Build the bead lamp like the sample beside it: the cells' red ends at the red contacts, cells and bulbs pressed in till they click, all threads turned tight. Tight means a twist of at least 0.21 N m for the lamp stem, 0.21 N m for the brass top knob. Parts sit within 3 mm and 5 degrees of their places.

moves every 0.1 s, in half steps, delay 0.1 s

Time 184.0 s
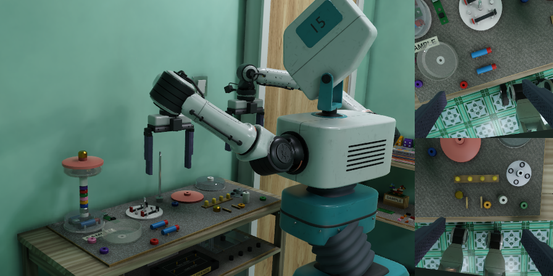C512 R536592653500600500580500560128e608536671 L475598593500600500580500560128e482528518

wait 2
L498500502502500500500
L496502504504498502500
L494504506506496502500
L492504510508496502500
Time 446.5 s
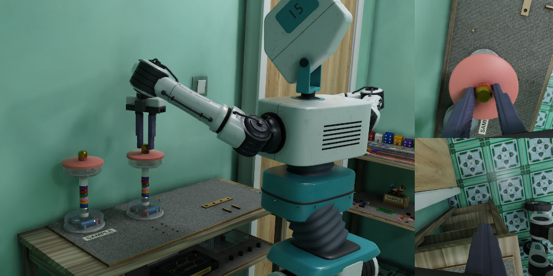C512 R589628712500600500545500411000e662550696 L451591632500600500591500459027e463524558

hold
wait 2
L500500500500534500500
L500502500500570500500
L500502500500590500500
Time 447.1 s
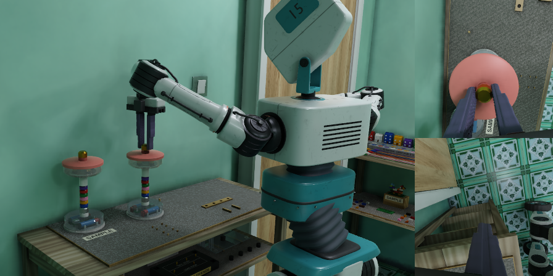C512 R589628712500600500545500411000e662550696 L451591632500600500582500443027e463525558

L500502500500602500500e496510498
L500502500500606500500
L500502500500608500500
L500502500500608500500
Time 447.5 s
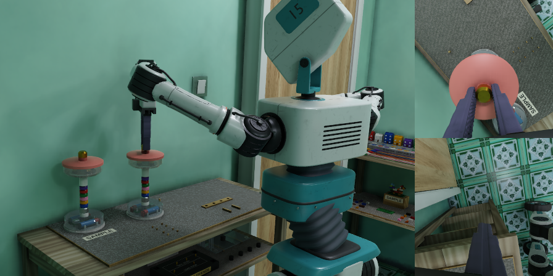C512 R589628712500600500545500411000e662550696 L451591632500600500519500402027e462527558

L500502500500608500500e496508500
L500502502500608500500
L500502502500606500500
L500502502500606500500
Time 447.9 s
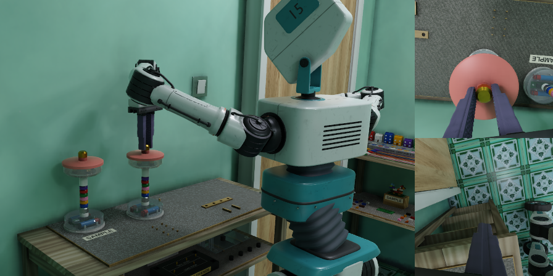C512 R589628712500600500545500411000e662550696 L451591632500600500441500419027e461530558

L500502502500608500500
L500502502500608500500e498506500
L500502502500608500500
L500502502500608500500
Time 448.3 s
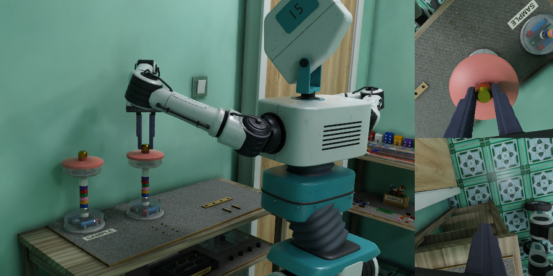C512 R589628712500600500545500411000e662550696 L451591632500600500401500488027e460532558

L500502502500608500500
L500504502500608500500e498506500
L502504502500608500500
L502502502500608500500
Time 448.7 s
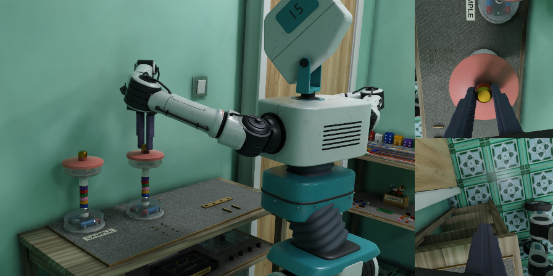C512 R589628712500600500545500411000e662550696 L450591632500600500424500565027e459534558

L502504502500608500500
L502504502500608500500
L502504502500608500500e498506502
L502504502500608500500
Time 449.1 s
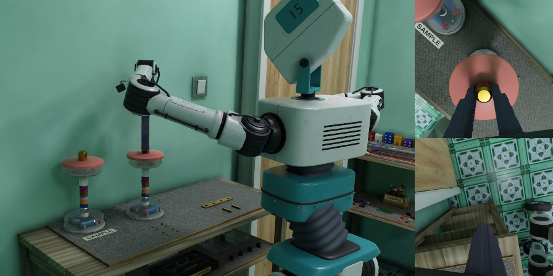C512 R589628712500600500545500411000e662550696 L450591632500600500497500600027e458537559

L502504500500606500500
L502504500500596500500
L502502500500580500510e500500502
L502502500500548500506
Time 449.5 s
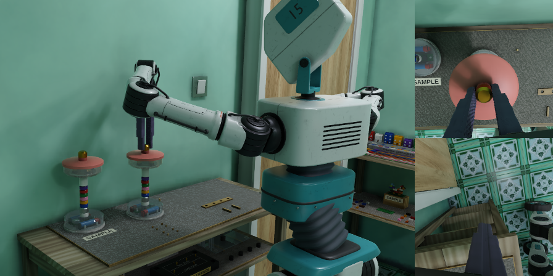C512 R589628712500600500545500411000e662550696 L450591632500600500566500575027e458539559

L502500500
hold
hold
hold
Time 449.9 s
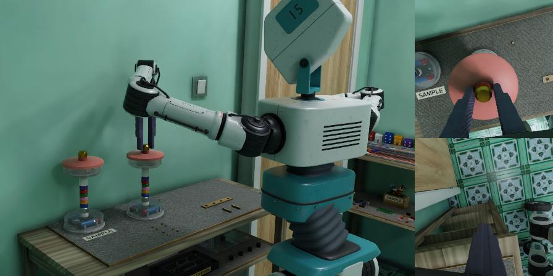C512 R589628712500600500545500411000e662550696 L451591632500600500576500565033e458538559

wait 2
L500500500500464500500
L500500500500426500500
L500500500500404498500
L500500500500392498500e502490500
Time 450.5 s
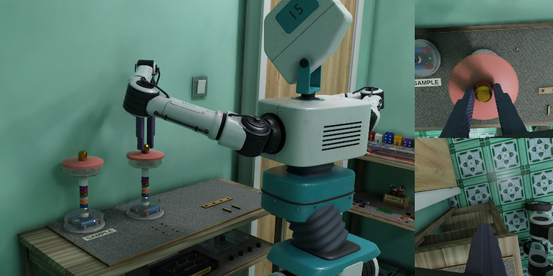C512 R589628712500600500545500411000e662550696 L451591632500600500555500584033e458538559

L500500500500386500500
L502500500500386500500
L502500500500388500500e504490498
L500500500500386500500
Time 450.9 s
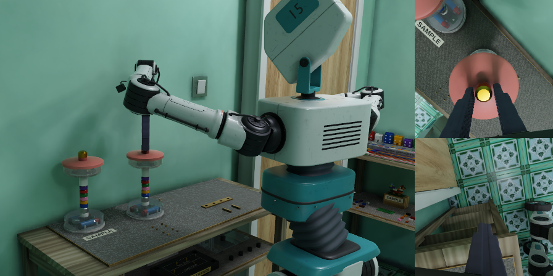C512 R589628712500600500545500411000e662550696 L451591632500600500474500596033e458536558

L500500500500386500500
L500500500500386500500
L498500502500386500500e506484498
L500500500502386500500
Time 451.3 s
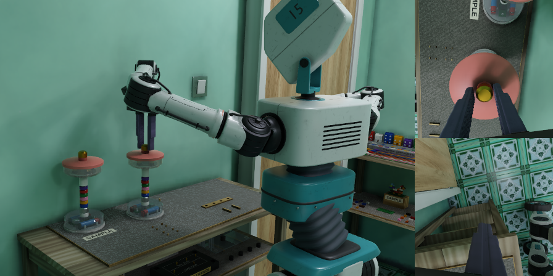C512 R589628712500600500545500411000e662550696 L451591632500600500409500542033e459535558

L500500500500386500500
L500500500500388500500
L500500500500388500500
L500500500500386500500e506486498
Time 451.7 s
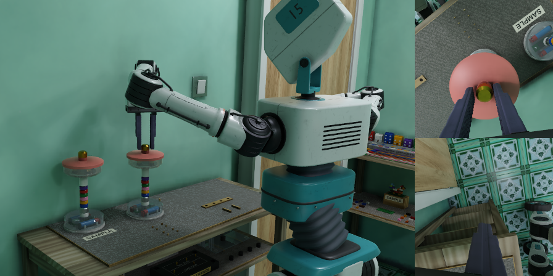C512 R589628712500600500545500411000e662550696 L451591632500600500409500458033e460532558

L500500500500386500500
L500498500500386500500
L500500500500386500500
L500500500500386500500e508482500
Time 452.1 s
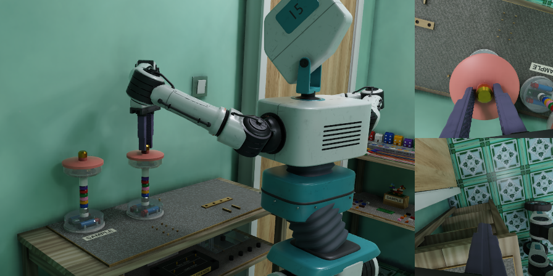C512 R589628712500600500545500411000e662550696 L451591632500600500474500403033e461530558

L500500500500386500500
L500498500500390500500
L500500500500400500500
L500500500500414500467
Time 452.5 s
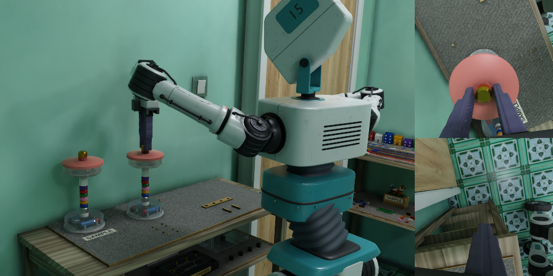C512 R589628712500600500545500411000e662550696 L451591632500600500557500418033e462526558

L500500500500450500500
L500500500500484500500
hold
hold
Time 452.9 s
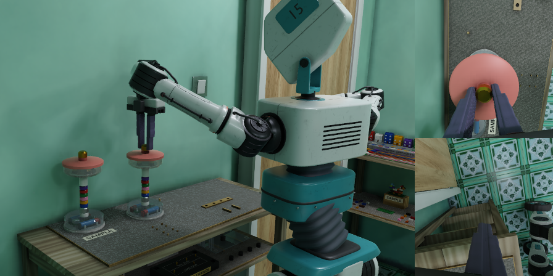C512 R589628712500600500545500411000e662550696 L451591632500600500585500447027e463525558

hold
L500502500498524500500
L500504500498552500500e500502502
L500504500500580500500
L500504500500600500500
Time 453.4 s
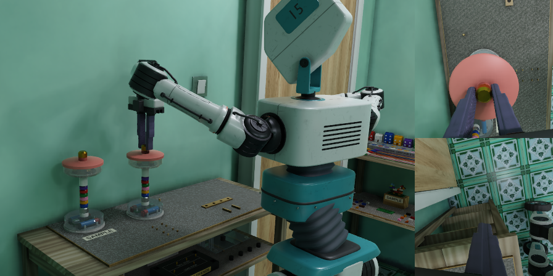C512 R589628712500600500545500411000e662550696 L451591632500600500573500432027e463525558

L500504500500610500500
L500504500500614500500e494512498
L500504500500614500500
L500504500500614500500
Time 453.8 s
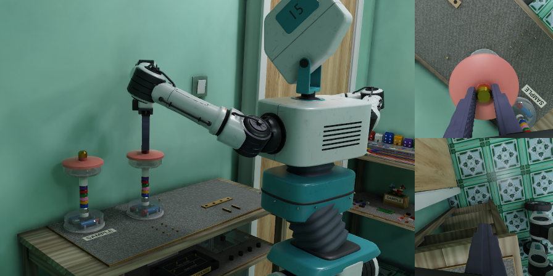C512 R589628712500600500545500411000e662550696 L451591632500600500502500400027e461528558

L500504502500614500500
L500504502500612500500e496510502
L500506502500612500500
L500506502500614500500
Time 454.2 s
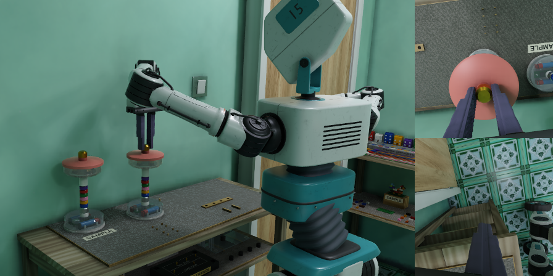C512 R589628712500600500545500411000e662550696 L451591632500600500425500433027e460531558

L500510502500614500500
L500512502500614500500e496510500
L500514502500612500500e498506498
L500516502500610500500
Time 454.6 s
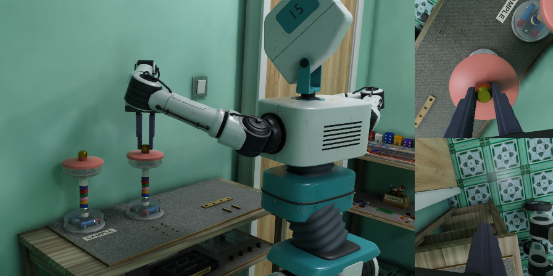C512 R589628712500600500545500411000e662550696 L451591632500600500401500513027e459534558

L502516502500600500500
L502518502498588500500
L502518502498580500500
L502518502498576498500
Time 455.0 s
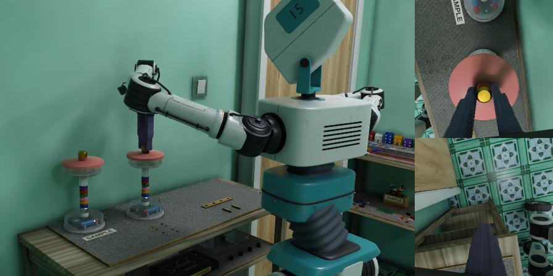C512 R589628712500600500545500411000e662550696 L450591632499600501437499577026e459535558

L502518502498572498500
L502518502500572498500e498506500
L502518502500572498500e498504498
L502516500498572498500
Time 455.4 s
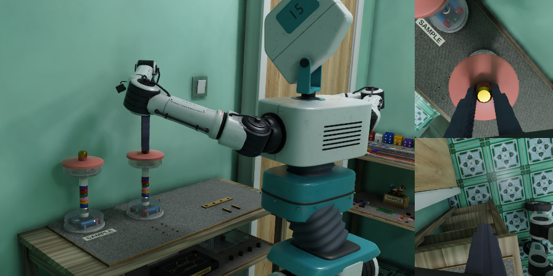C512 R589628712500600500545500411000e662550696 L450591632500600501487499599026e458537558

L502516500498574498500
L502516500500572500500
L502516500500558500500
L502516500498544498500
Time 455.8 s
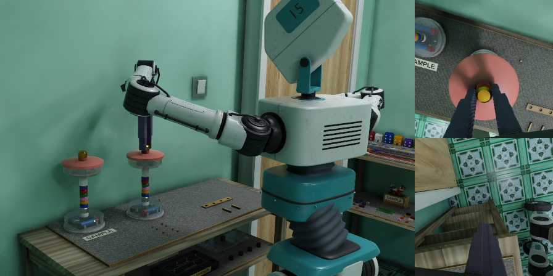C512 R589628712500600500545500411000e662550696 L450591632500600501539500592026e458538558

L502512500498526498500
L502508500
L502504500
L502500500
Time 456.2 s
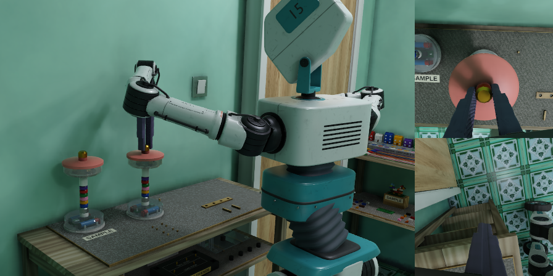C512 R589628712500600500545500411000e662550696 L450591632500600500555500583027e458538559

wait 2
R500500500500500500540 L502498500500502500510
R500500500500500500540 L502500500500502500507
R500500500500500500540
R500500500500500500540
R500500500500500500540
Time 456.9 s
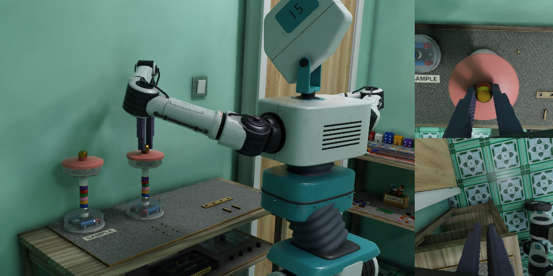C512 R589628712500600500545500411021e662550696 L451591632500600500556500583034e458538559

R500500500500500500528
hold
hold
L500494500
L500486500
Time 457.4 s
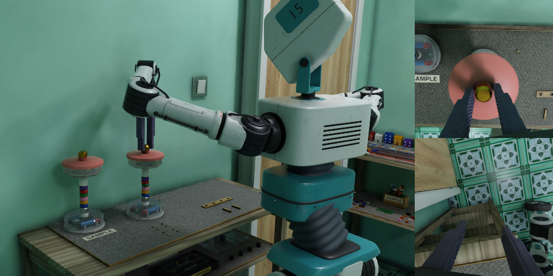C512 R589628712500600500545500411060e662550696 L451591632500600500556500583034e458538559

L510478496500500500540
L528470489500500500540
L551470482500500500540e505482484
L573476473500500500540e505484476
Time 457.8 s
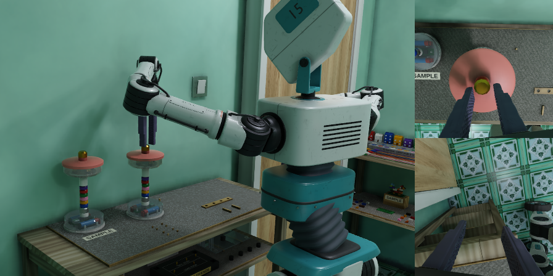C512 R589628712500600500545500411060e662550696 L454587631500600500556500583034e458537558

L585480467498500500540e505486476
R500500500 L589482464498500498540
L589484466500500498540
L587486469500500498528
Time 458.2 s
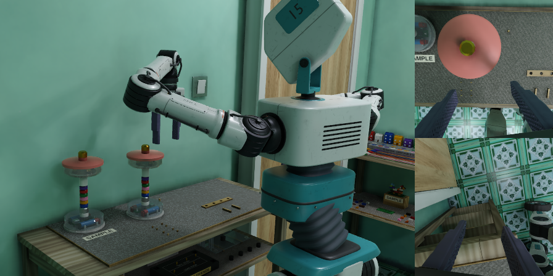C512 R589628712500600500545500411060e662550696 L471582624499600500557500582100e459533553

L573488473
L551490482
L528494491
L510498496
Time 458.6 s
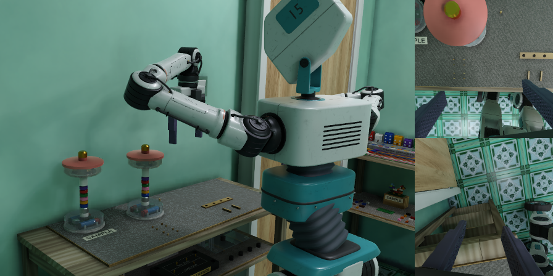C512 R589628712500600500545500411060e662550696 L487579618499600500557500582128e460531551

hold
hold
hold
hold
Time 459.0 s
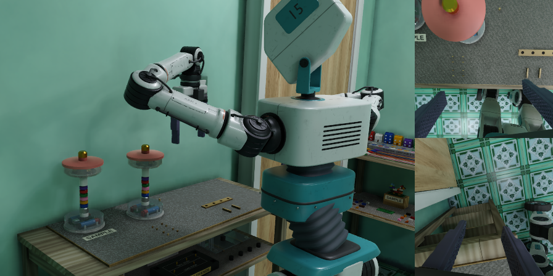C512 R589628712500600500545500411060e662550696 L488579618500600500557500582128e460531551

hold
hold
hold
hold
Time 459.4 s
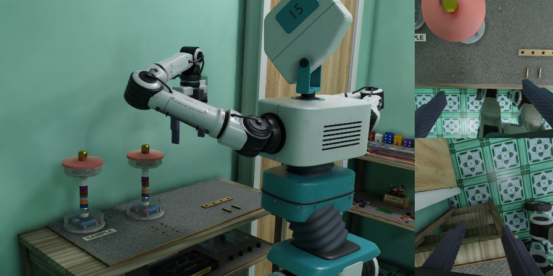C512 R589628712500600500545500411060e662550696 L488579618500600500557500582128e460531551

hold
hold
hold
hold
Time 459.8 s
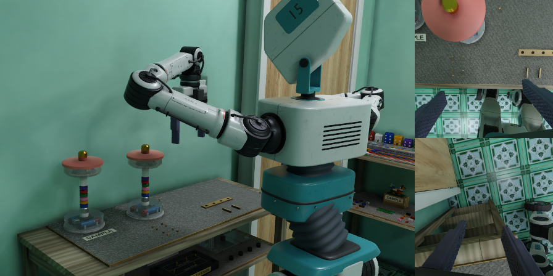C512 R589628712500600500545500411060e662550696 L488579618500600500557500582128e460531551

done
